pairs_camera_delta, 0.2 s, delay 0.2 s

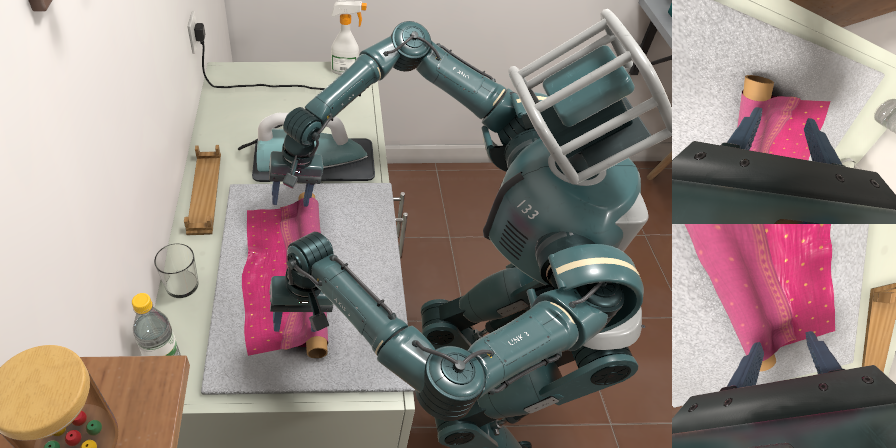R -102 -56 1392, -17 68 72, -98 -5 -18, 60. L -76 189 1162, -16 67 72, -98 -4 -19, 60. Base. Camera 1063, 1 -68 -74

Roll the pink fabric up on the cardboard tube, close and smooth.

R: position x=+5 y=+7 z=+8 rotation rx=+0.1 ry=+0.0 rz=-0.1 | L: position x=+5 y=+7 z=+8 rotation rx=+0.0 ry=+0.1 rz=-0.1 | base forward=+0 left=+0 turn_left=+0.0
